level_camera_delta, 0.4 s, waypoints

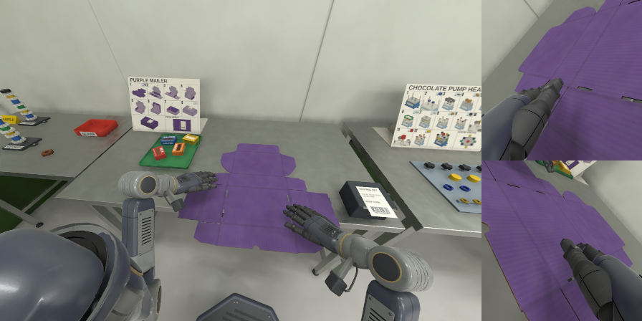R 200 521 199, -6 99 13, -46 -14 88, 29, tips 56 104 74, 27 143 98, 4 153 102, -18 145 97, -40 121 87. L -160 510 348, 6 100 7, -61 9 -79, 28, tips 56 -104 75, 27 -141 100, 4 -153 102, -17 -145 98, -39 -121 87. Base. Head 17 43. Camera 1337, 0 68 73, 100 0 0

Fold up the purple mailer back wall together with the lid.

R456517440499466500501t500500500i500501499m500500500r500499500l500502498 L459485592496534505499t500500500i500498497m500500499r500500499l499498497 B500500500
